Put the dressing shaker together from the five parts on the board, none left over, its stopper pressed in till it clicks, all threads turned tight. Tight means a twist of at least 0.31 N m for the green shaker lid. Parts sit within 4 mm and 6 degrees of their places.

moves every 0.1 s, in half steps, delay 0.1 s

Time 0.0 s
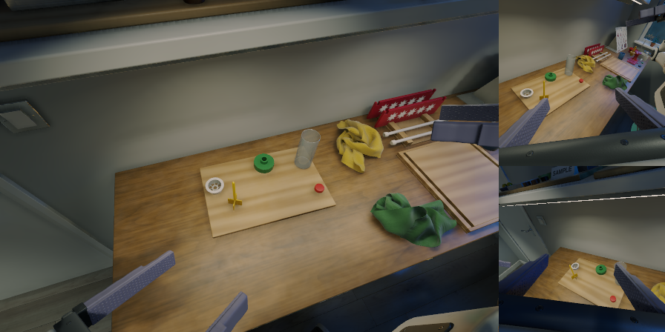C554 R571559317425542551565535568128e658595299 L485589269558544568581465453128e424588157

hold
B503500494
B511500479
B521499461
R500502504 L499502506 B526499450
B526499451
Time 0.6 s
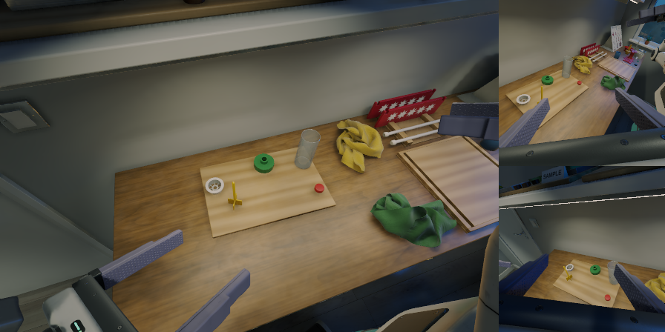C554 R577559320429542557570535562128e661595296 L487589279563544564577465447128e419588168

B520499462
B511500480
hold
R497498496 L498498495
hold
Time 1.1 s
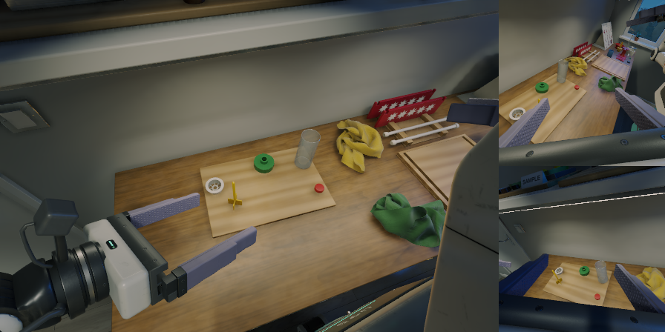C554 R583559323435542563576535555128e666595290 L490589291569544557572465440128e410589193

hold
hold
hold
R489510512504492502500
R477524531506484505500
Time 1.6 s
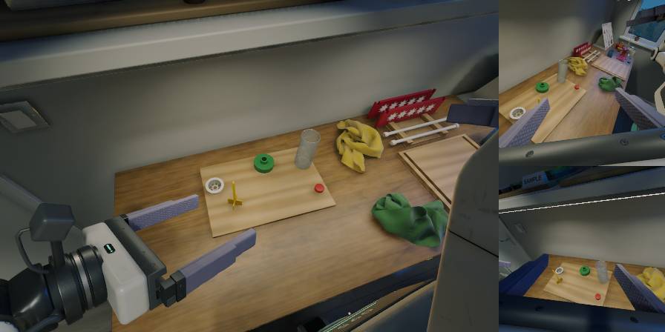C554 R583559323434541563575535556128e666595290 L490588291569544557572465440128e411588191

R461540549510472507500
R444552556515460510494
R436556553517456511500
R433556546520458508487
R425560540521458507500
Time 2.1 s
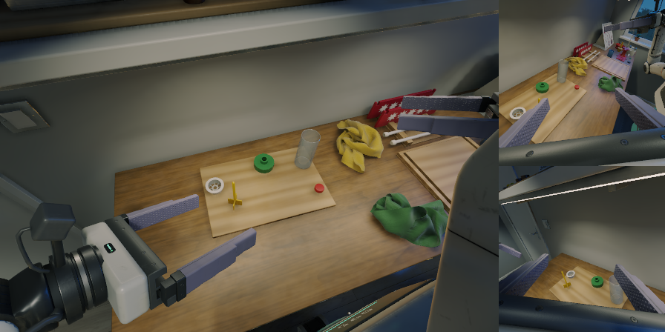C554 R569572337414529541550531581120e660615288 L490589291569544557572465440128e411588191

R416564535523460503493
R414566527523466499500
R416564519519474494492
R413564511515482488500
R411566506514490482493e482470552
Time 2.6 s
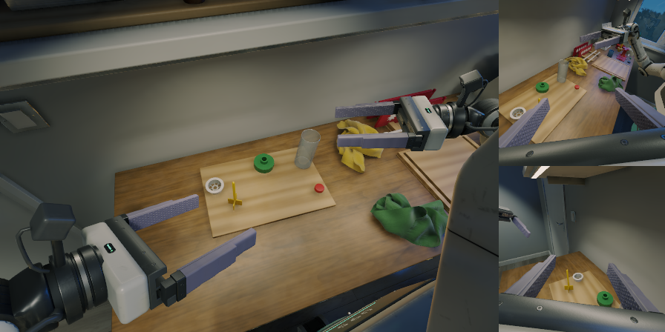C554 R546589344405525517520514597100e656619293 L490589291569544557572465440128e411588191

R408568499508500475500e455492565
R403568495505510469495e430502578
R403568488500518462500e403502591
R405566482493524458500e370500597
R407562479488528458500e342494591
